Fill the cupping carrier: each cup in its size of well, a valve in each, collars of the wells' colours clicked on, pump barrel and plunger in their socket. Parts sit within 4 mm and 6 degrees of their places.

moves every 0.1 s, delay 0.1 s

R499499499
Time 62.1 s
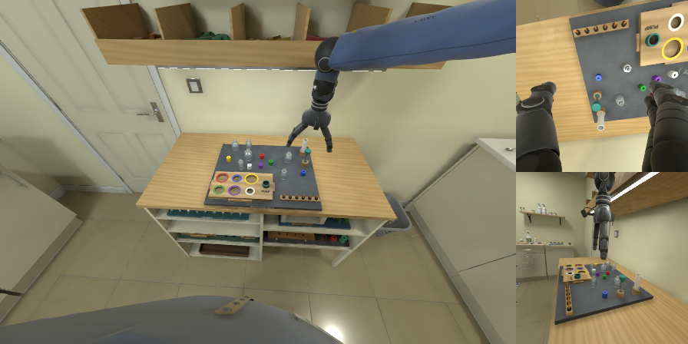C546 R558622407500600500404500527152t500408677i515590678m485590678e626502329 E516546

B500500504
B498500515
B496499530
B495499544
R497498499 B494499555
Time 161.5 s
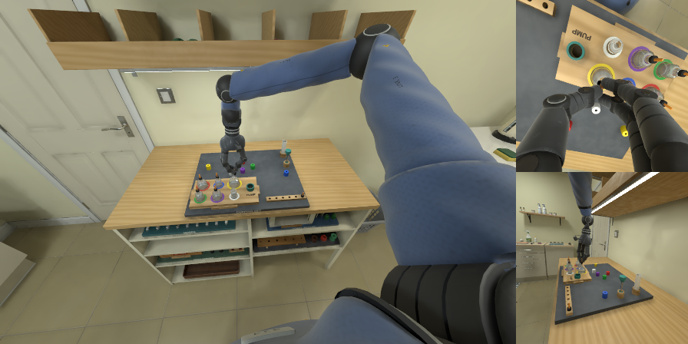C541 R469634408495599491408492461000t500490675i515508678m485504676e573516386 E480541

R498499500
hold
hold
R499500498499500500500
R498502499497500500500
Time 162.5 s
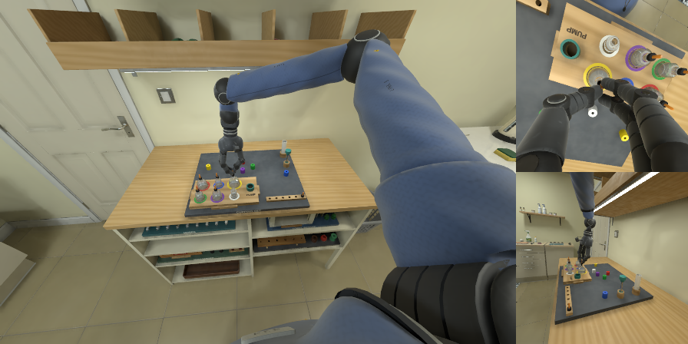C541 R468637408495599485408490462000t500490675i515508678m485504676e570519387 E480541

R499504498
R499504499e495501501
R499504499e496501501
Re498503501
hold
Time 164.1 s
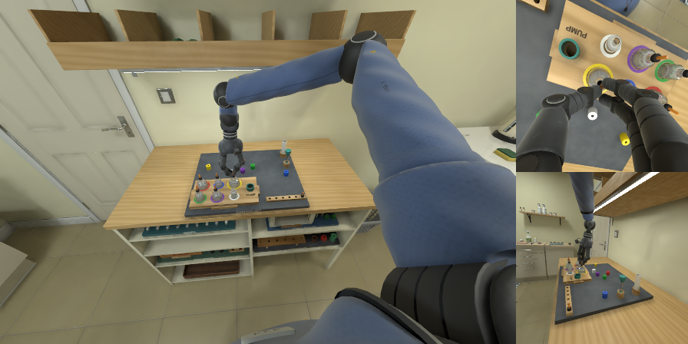C541 R468639408496599485409491461000t500487676i515510678m485506676e569519387 E480541

R500496499t500491500i500510500m500510501
R499490499m500511502
R500482498t500496501i500506500
R510477496t500499501m500505501
R524476493
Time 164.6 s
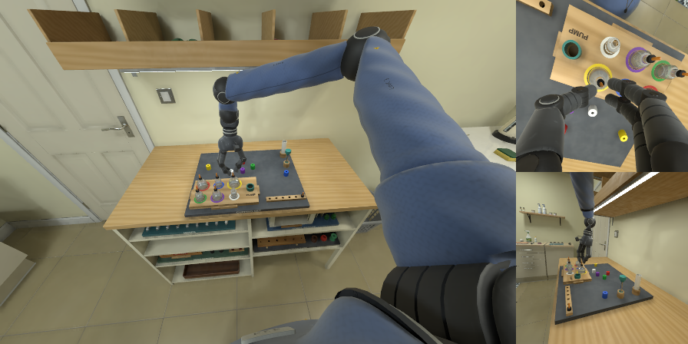C541 R470633408496599485409491460016t500480676i515519678m485517678e572516386 E480541

R536484490501500500500e537492491
R544498489m500501500e544498490
R547506488500500500500e545506490
R547509489500500500500e545509489
R547508489501500500500e545508487
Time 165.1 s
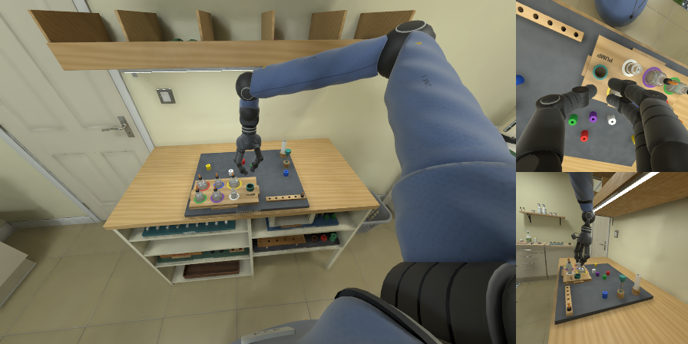C541 R494632403495599487409490460017t500480677i515519678m485519678e596515380 E480541

R548508488e545509485
R548508487501501499500e545510483
R548508488e543511482
R548508488e544512480
R547508488501500500500e545513477
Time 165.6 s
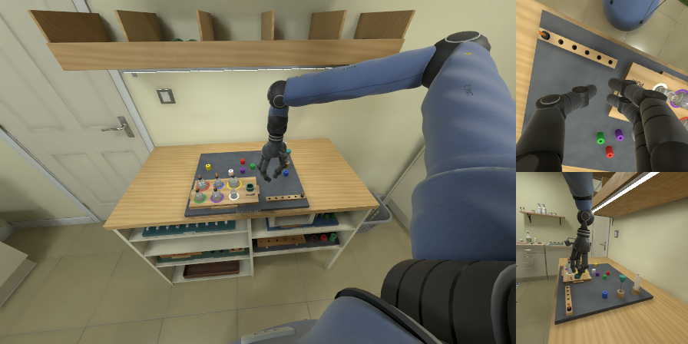C541 R520638397495599489409491461017t500480677i515519678m485519678e621520370 E480541

R547509488e544513475
R548508488e542514474
R546508488501500499500e540515473
R543508489e538517473
R533508491e528514479
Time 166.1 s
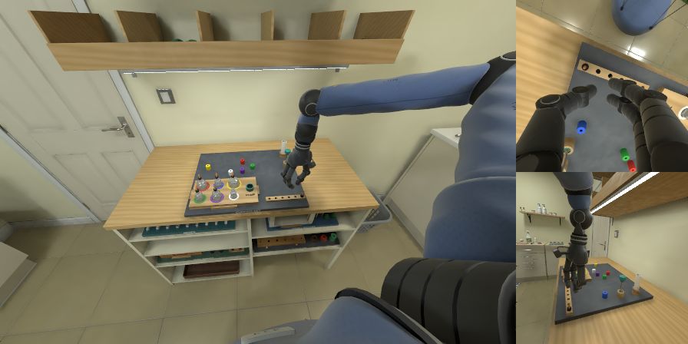C541 R548644391494599491408491461017t500480677i515519678m485519678e644528355 E480541

R521509494e517509487
R509507496
R502502498
hold
hold
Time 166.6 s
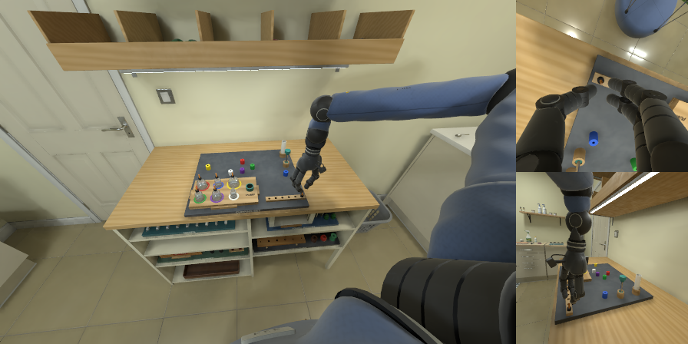C541 R552646390495599490408492461017t500480677i515519678m485519678e648530352 E480541

R500509499501501501500t500505500i500495500m500495500
R499518499
R499517499t500505500i500495500m500495500
R499511499t500505500i500495500m500495500
Rt500505500i500495500m500495500
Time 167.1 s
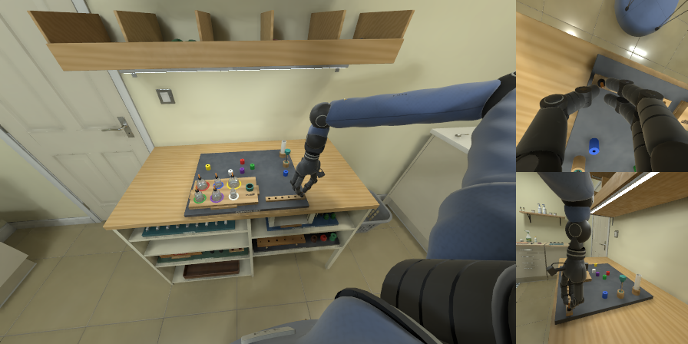C541 R552654390494599491408491461003t500487677i515513678m485513678e648534353 E480541

Rt500505500i500495500m500495500
R499498499t500502500i500498500m500498500
R499497499t500503499i500497499m500498499
R498489499t500505497i500495497m500497498
R495479499t500507497i500494497m500495498e501492498
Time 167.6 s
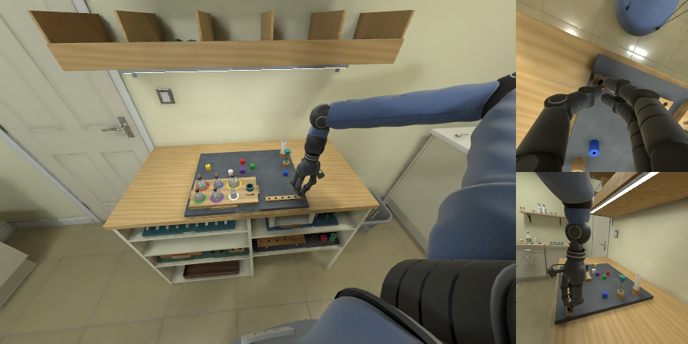C541 R552652390494599491408491461000t500490676i515510678m485508677e649533352 E480541

R481473498t500506497e491485506
R465473497i500494498e477482517
R453479498t500505498e469483524
R448485499e463486527
R447489499e461488527
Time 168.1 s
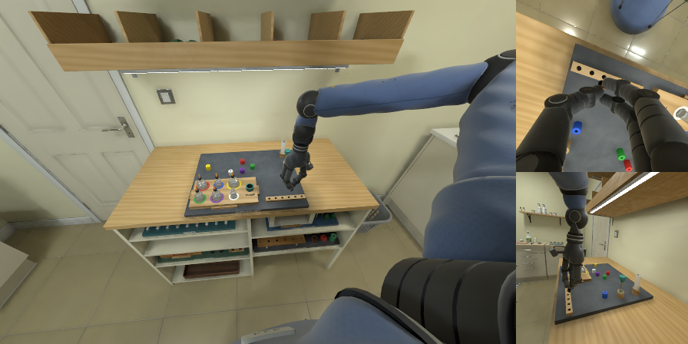C541 R530640390495599491408492461000t500492676i515510678m485506677e634524362 E480541

R447490498e460488525
R447491497e458491524
R447492497e459492522
R447491498e458493520
R447491498e456495519
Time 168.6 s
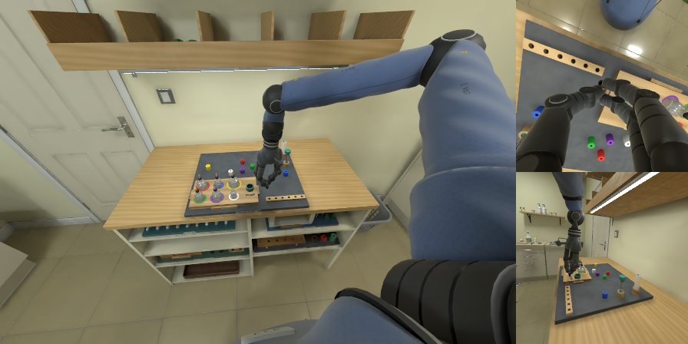C541 R504636389495599491408492461000t500492676i515510678m485506677e609517375 E480541

R446492497e455497518
R447493498e455496515
R449494498e457497513
R453494498e460499511
R466498498e471502508
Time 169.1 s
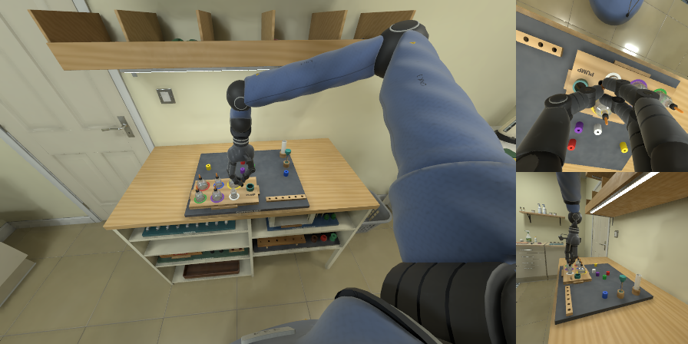C541 R476633388495599491408492461000t500492676i515510678m485506677e583514383 E480541

R479502498e483504505
R491502498
hold
R500498499
R499498499i500493497m500498499
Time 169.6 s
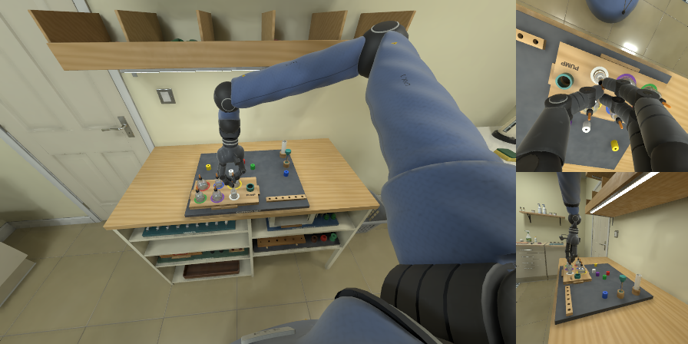C541 R471634388494599491408491461000t500492676i515510678m485506677e578515384 E480541

hold
hold
R500500499
R500502499499500500500
R500503498498500500500
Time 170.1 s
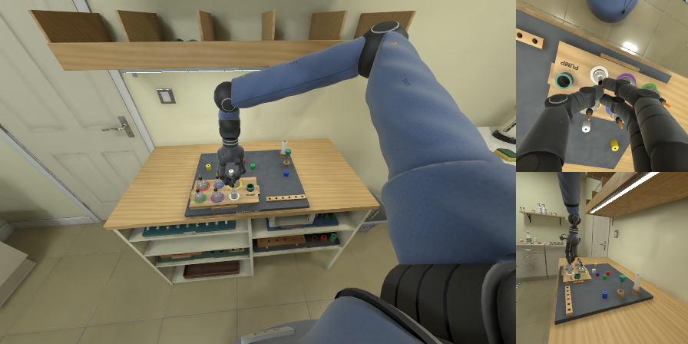C541 R471635388494599490408491461000t500492676i515509678m485506676e578515385 E480541

R499504498498500499500
R499504499
R499504499
R500504498
R500504498
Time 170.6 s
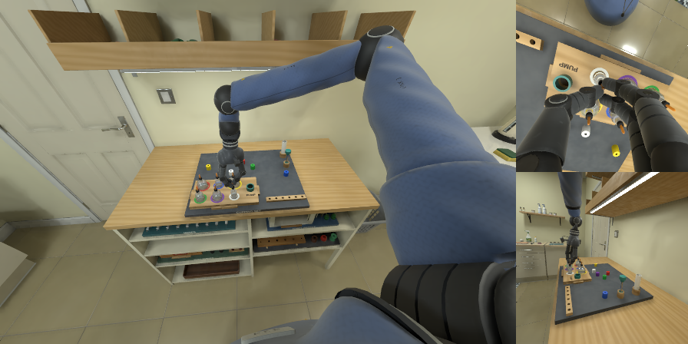C541 R471638388495599489408491462000t500492676i515509678m485506676e577517385 E480541

R499504499
R499504499
R499503499
R499498499
R500498498
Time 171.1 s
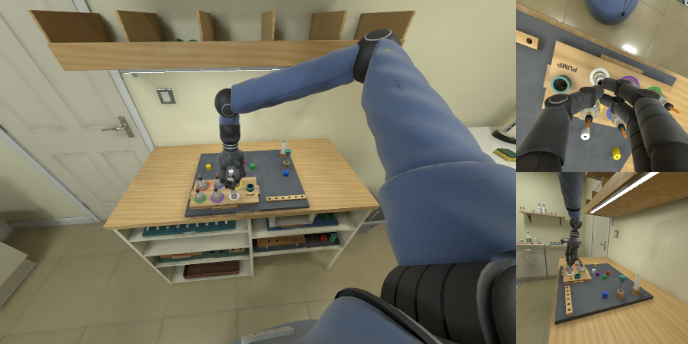C541 R470639388495599489408491462000t500492676i515509677m485506676e576518386 E480541

hold
hold
hold
R499499499
Rt500504498i500495498
Rt500502499i500498499m500499499
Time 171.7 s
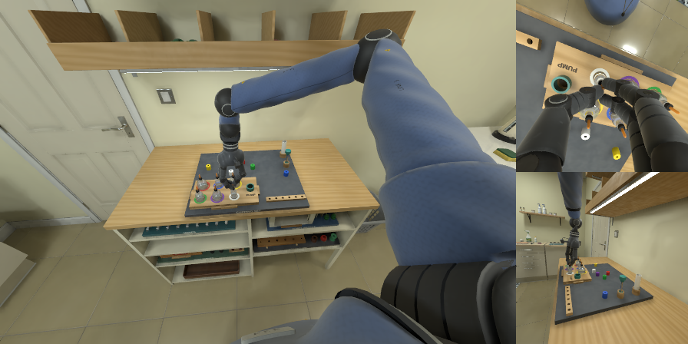C541 R471639388495599489408491462000t500492676i515509677m485506676e576518386 E480541

Rt500499500i500501500m500501500
R500499498500499500500t500498500i500502500m500502500
Rt500497500i500503500m500504500
R499497499500499500500t500496500i500504500m500505500
R499495499t500488500i500511500m500512501
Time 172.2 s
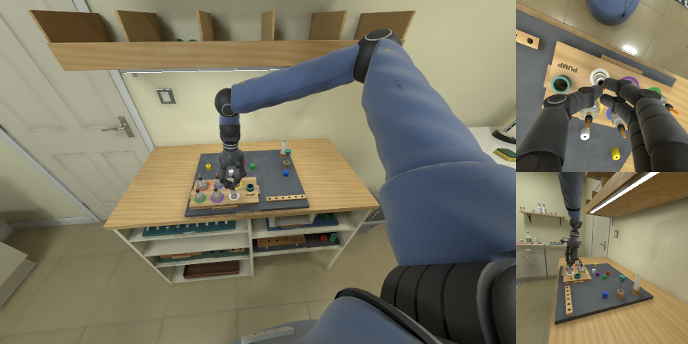C541 R471639388495599488409491460000t500488676i515513678m485509676e576518386 E480541

R499489500t500481501i500517501m500519502
R498482503
R497480512m500511501
R495485522500501500500i500503500
R494493527501507499500e492498501
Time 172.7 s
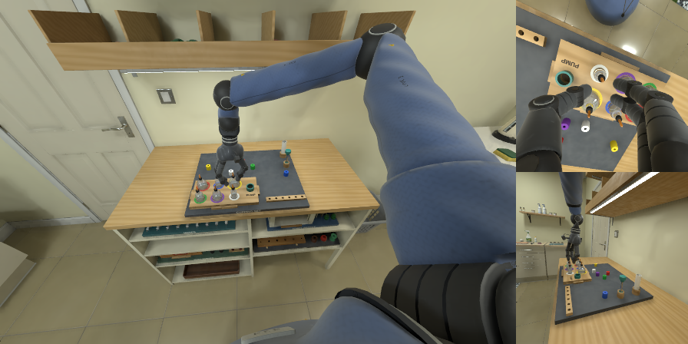C541 R469632394495599488409490461037t500470677i515529679m485529678e576515385 E480541

R494499526502514498500e491501502
R494503528503517498500e489505503
R493507533504517498500
R492510535504517498500
R492512535504517498500
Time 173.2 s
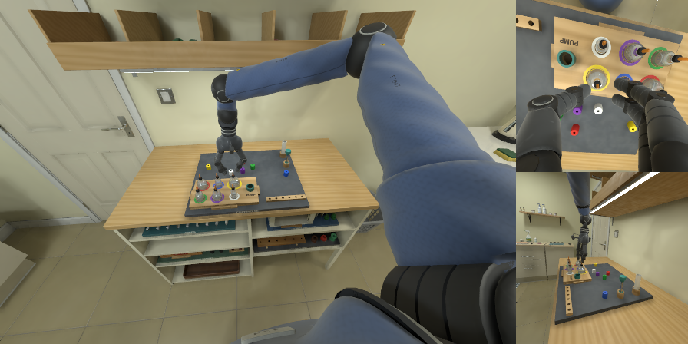C541 R466634410496600493401495486037t500469677i515529678m485529678e569517387 E480541

R493513531504517498500
R494513525504516498500e486510504
R495516523504511499500
R495520524
R496523518
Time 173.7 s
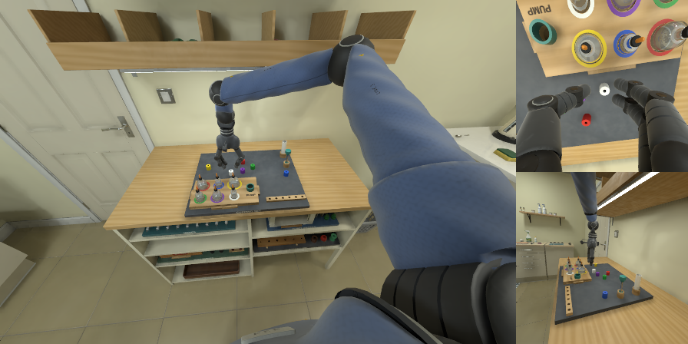C541 R463643427498600499401498512038t500469677i515529678m485529678e560524389 E480541

R497520509
R499512502
hold
hold
R499498498500500500500
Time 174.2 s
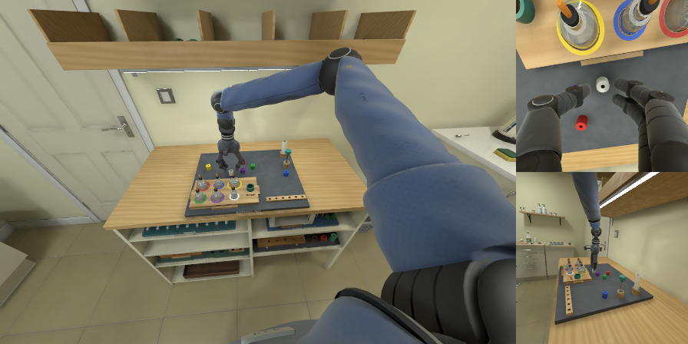C541 R463651430497600500401498512038t500469677i515529678m485529678e559528390 E480541

hold
Rt500503500i500497500m500497500
R500507499t500505500i500494500m500495500
R500516499t500505500m500495500
R500517499t500505500i500494500m500494500e494510502
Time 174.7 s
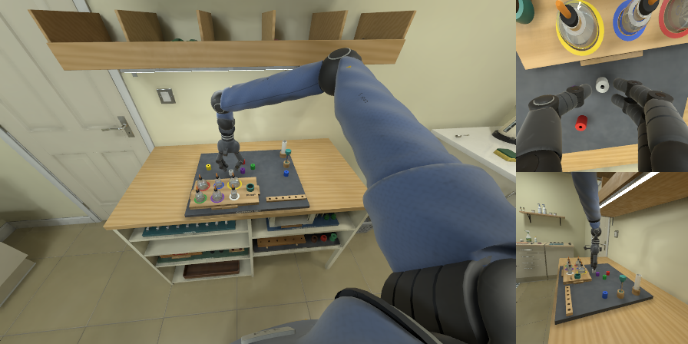C541 R463654431498600500401498512029t500474677i515525678m485525678e558531390 E480541

R499512499501500500500t500505500i500494500m500495500e496506501
R499505499t500505500i500494500m500495500e497505501
R500501498t500505500i500494500m500494500e498505501
Rt500502500i500494500m500494500
Rt500503499i500497499m500497499
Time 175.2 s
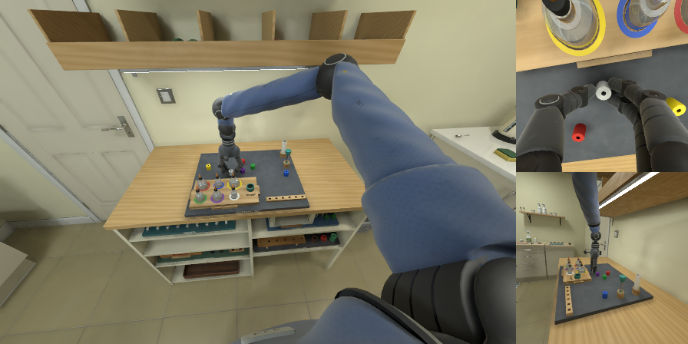C541 R463658431498600500401498512017t500479677i515518679m485519679e557531390 E480541

Rt500514494i500489495m500490496
R499498499t500525488i500482491m500483492
R499491499t500529486i500478490m500479491
R500482497502500500500
R501470493504500500500t500527487m500480491
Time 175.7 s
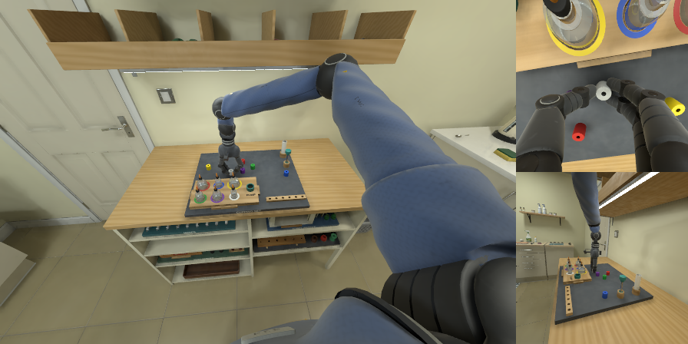C541 R462656431497600501401497512013t500481676i515517678m485517678e559529390 E480541

R502461487504500500500
R503458480504500500500e514476494
R505460472503500500500e516476493
R506465465e518481493
R507472460498500500500e517487494
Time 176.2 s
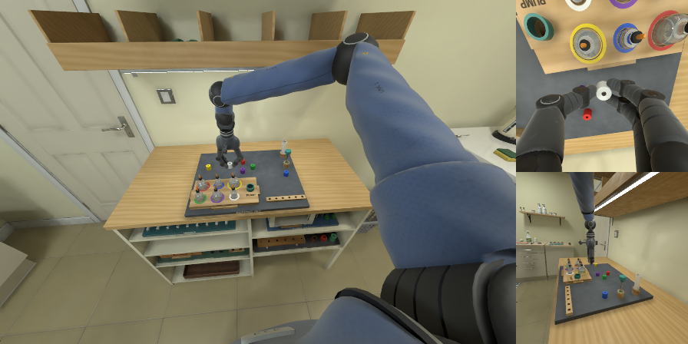C541 R465636421497600508401496512013t500481676i515517678m485517678e568517386 E480541

R508477457496500500500e515483493
R509481455496500500500e513475490
R508486453495500500500e513481492
R508492452495500500500e514495496
R507506459e511505500
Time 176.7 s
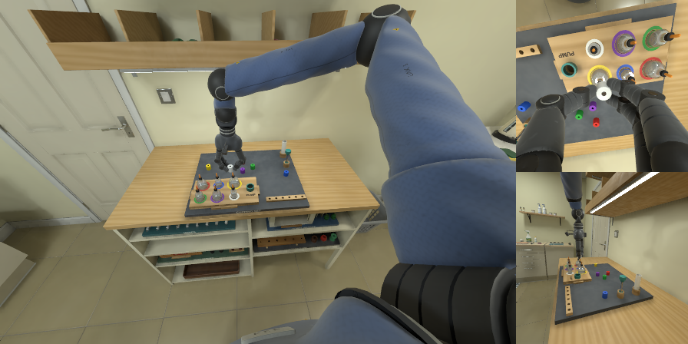C541 R470626394496600502401495512013t500481676i515517678m485517678e576507382 E480541

R505521470498500500500e505514504
R502524483e501515505
R500520493
R499511497
hold
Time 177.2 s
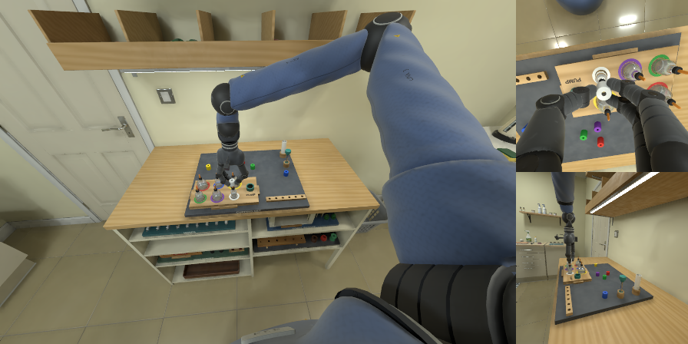C541 R472635386496600501401496512013t500481676i515517678m485517678e576512384 E480541

hold
hold
R500501499
R501503499
R501504499
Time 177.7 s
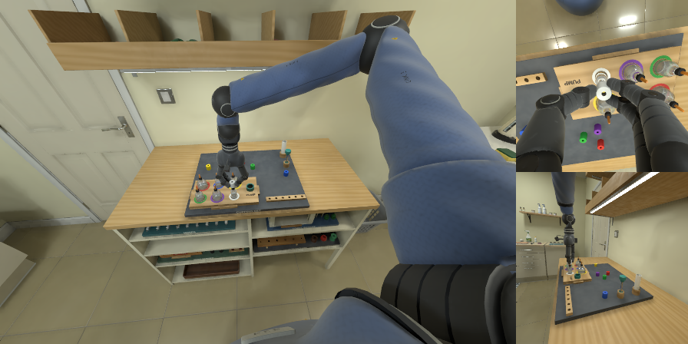C541 R472636386496600501401496512013t500481676i515517678m485517678e577513384 E480541

R500504498
R500504498
R500504498
R499504499
R499504499
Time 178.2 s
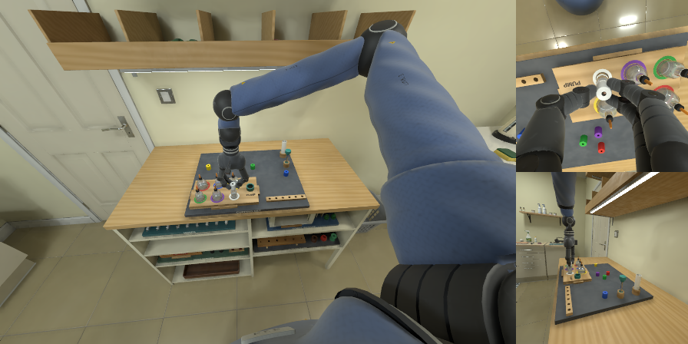C541 R472639386496600501401496512013t500481676i515517678m485517678e576515385 E480541

R499503499
R500503498
R500504498
R499505499
R499504499
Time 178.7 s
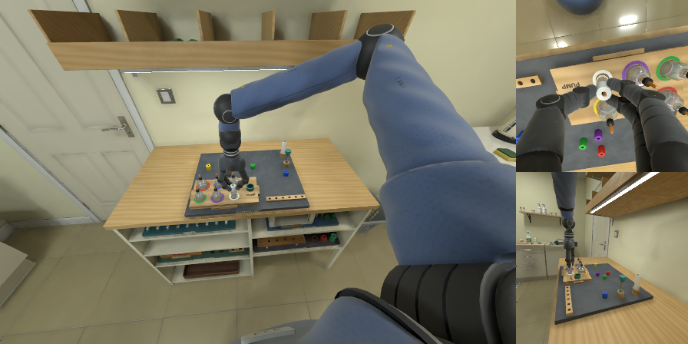C541 R472642386496600501401496512013t500481676i515517678m485517678e576517386 E480541

R499504498
R500504498
R500504499
R499506499
R499508499
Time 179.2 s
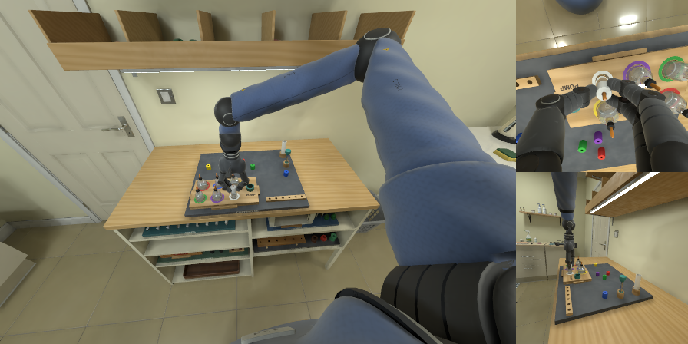C541 R472644386495600501401495512013t500481675i515517678m485517677e576518386 E480541

R500510499
R500511499
R500512498
R499499499500500500500
hold
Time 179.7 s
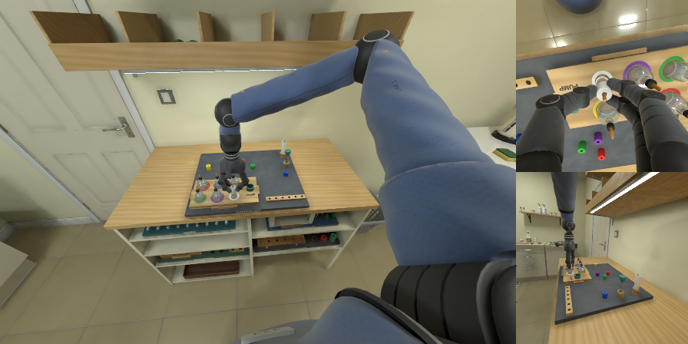C541 R472644387495600501401495512013t500482675i515517677m485517677e576519387 E480541

hold
hold
hold
hold
R499499499
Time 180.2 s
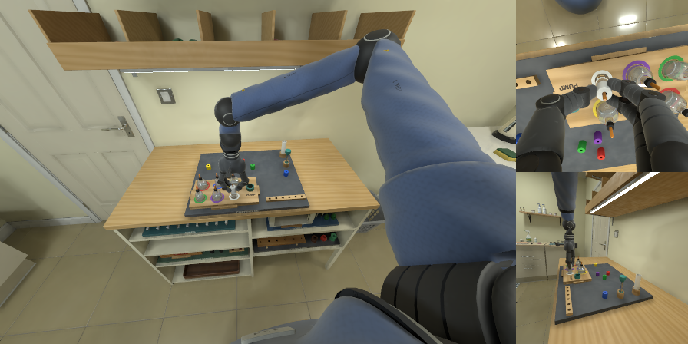C541 R472644386495600501401495512013t500482675i515517678m485517677e576519386 E480541

hold
hold
R500499498
hold
R499499499
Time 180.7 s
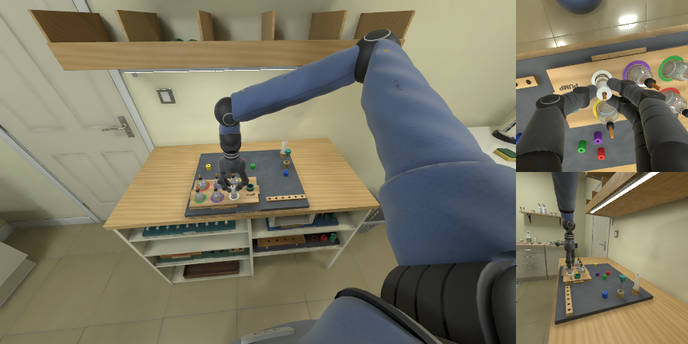C541 R472644386495600501401495512013t500482675i515517678m485517677e576519386 E480541

hold
hold
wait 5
R500500498t500519492i500484494m500485494
R501501497500499500500t500506498i500495499m500496499
Rt500499500i500501500m500501500
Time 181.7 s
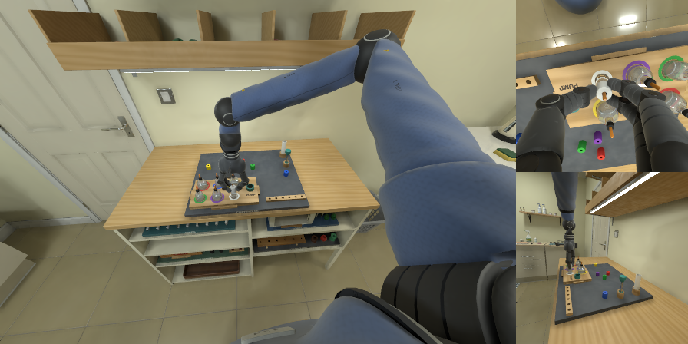C541 R472644386495600501401495511015t500481676i515518678m485518677e576519386 E480541

R500501498500499500500t500498500i500502500m500502500
Rt500497500i500503500m500503500
R500498499500499499500t500496500i500505500m500504500
R499488500t500490500i500511500m500510500
R499478504t500492501i500508500
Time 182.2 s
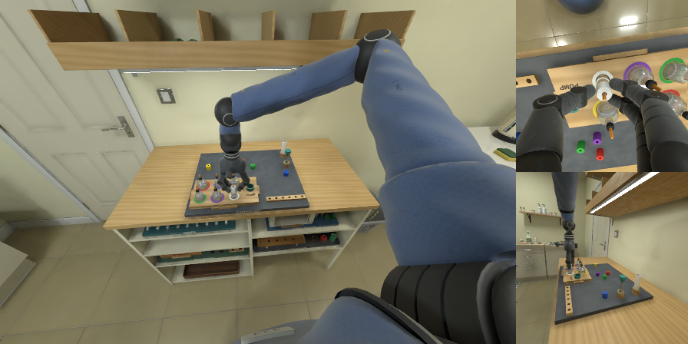C541 R472642386496600500401496510027t500475676i515524678m485524677e576518385 E480541

R502472516m500505501
R504471530501500500500e508486494
R505478543504501500500e505488495
R506488549507501500500e502495498
R506497551508500499500
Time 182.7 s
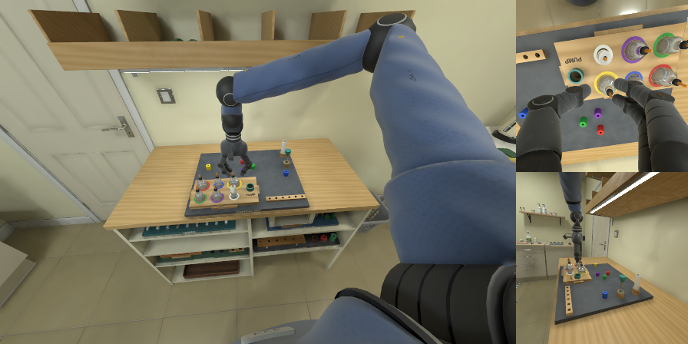C541 R474631405495600506401495510037t500470677i515529678m485529678e579511383 E480541

R506503551508500499500
R506511549506501499500e495510504
R506519545e492514506
R504530536497500499500e487522509
R502538526492500499500e481528511
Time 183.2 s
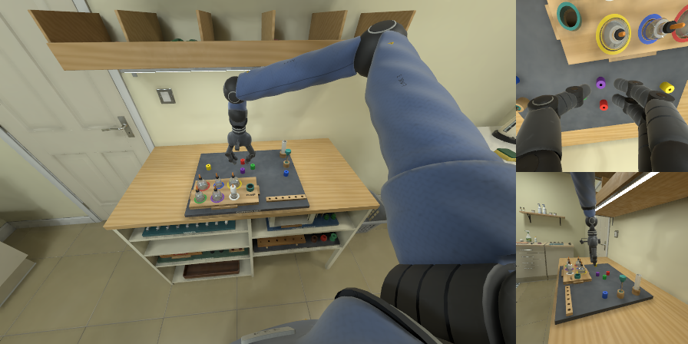C541 R478639431497600509401496511037t500470677i515529678m485529678e575517386 E480541

R501534513492500499500e483526509
R500522504495500500500e489519506
R500510499498500500500
hold
hold
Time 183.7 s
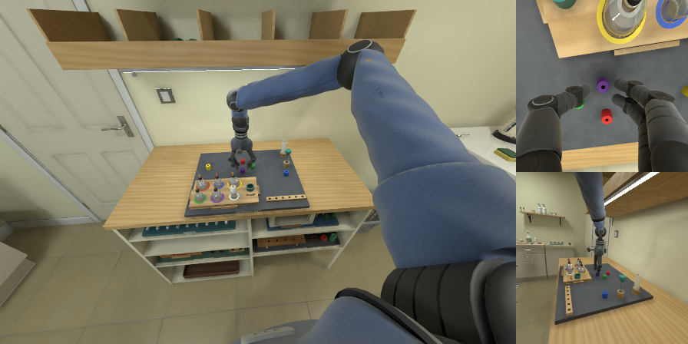C541 R478650434498600500401498511037t500470677i515529678m485529678e570524388 E480541

hold
hold
hold
R499509500500501500500t500505500i500495500m500494500
R499517500
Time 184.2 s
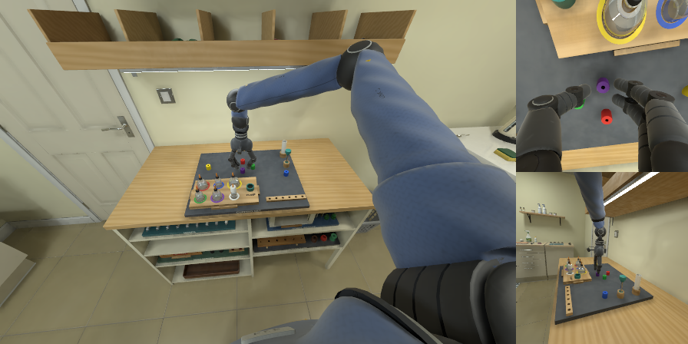C541 R478652435498600500401498512035t500471677i515528678m485528678e570525388 E480541

R499517499t500505500i500495500m500494500
R500510499t500505500i500495500m500494500
R500504499t500505500i500495500m500494500
Rt500505500i500495500m500494500
Rt500505500i500495500m500494500
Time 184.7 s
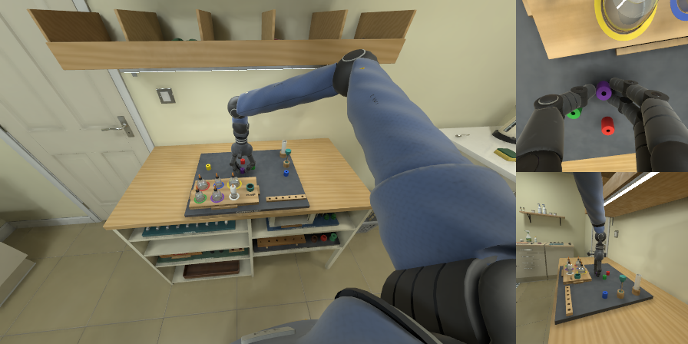C541 R478658435498600500401498512018t500479677i515520678m485518679e569529389 E480541

Rt500501500i500499500m500498500
Rt500511495i500492497m500491496
R500497499501500500500t500521490i500484493m500483492
R500489498502500500500t500528486i500478491m500478490
R499479497504500501500i500479491e506488497
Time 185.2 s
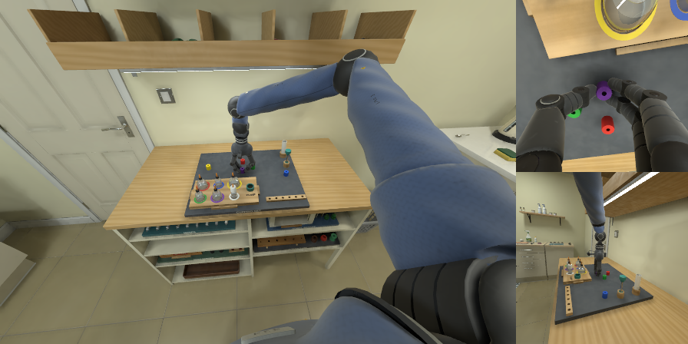C541 R478656435498600501401498512014t500481676i515519678m485516678e570528389 E480541

R498467494507500501500i500479491
R496458490510500501500
R491457481508500501500
R486460473505500500500e500479494
R481472466500500500500e492483496
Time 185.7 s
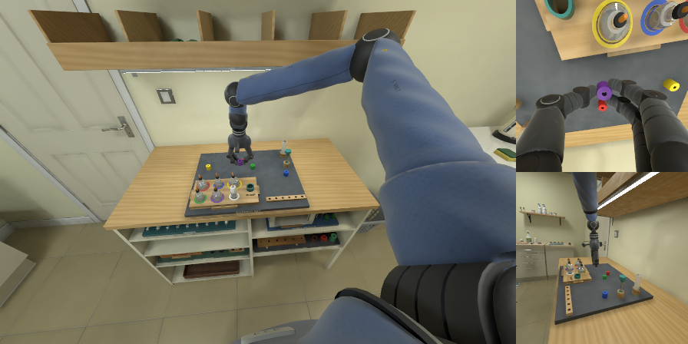C541 R473635426496599515401494511013t500482676i515518678m485516678e575515385 E480541

R478482460497500500500e488490499
R477486457495500500500e486493500
R477487456495500500500
R477487456495500500500
R477487456495500500500
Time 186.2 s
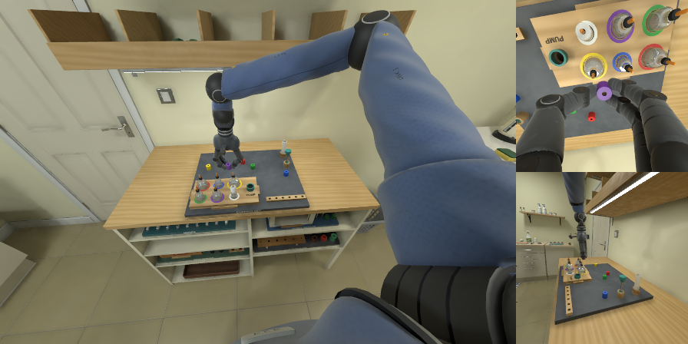C541 R463628404495600508401495512013t500482675i515518678m485516678e568510384 E480541

R476489457494500500500e483497501
R477494458493500500500e482498501
R481507465e485508504
R487521475e487517507
R494525487e492517506
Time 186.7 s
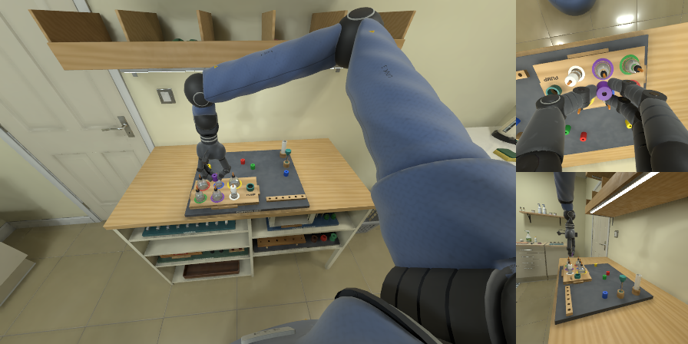C541 R452632384496600501401496512013t500482675i515518678m485516678e559511386 E480541

R498519496e498515505
R500509499e501510503
hold
hold
hold
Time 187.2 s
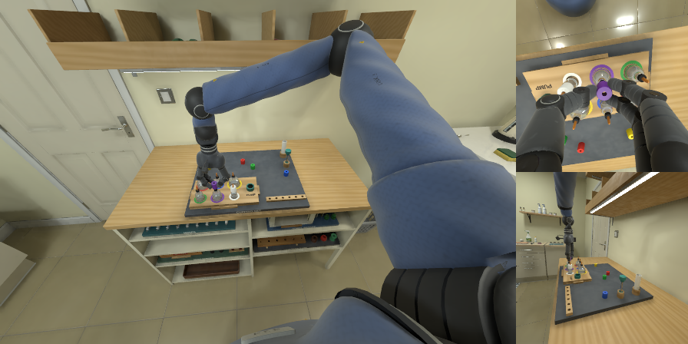C541 R452636384495600501401495512013t500482675i515518678m485516678e558514387 E480541

hold
R499502498500500501500
R500504498
R501504499
R500503499
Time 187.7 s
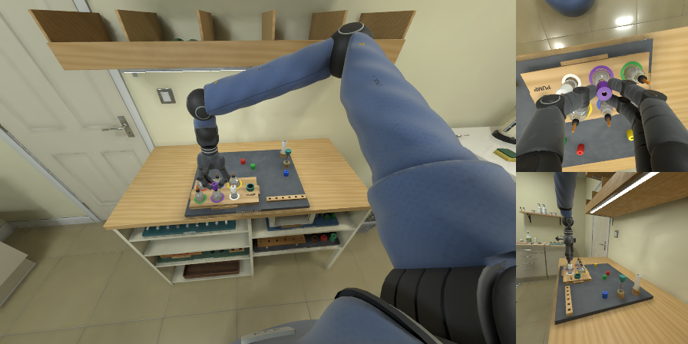C541 R452637384494600501401494512013t500482675i515518678m485516678e559516387 E480541

R499504498
R499504498
R499504499
R500504499
R500504499
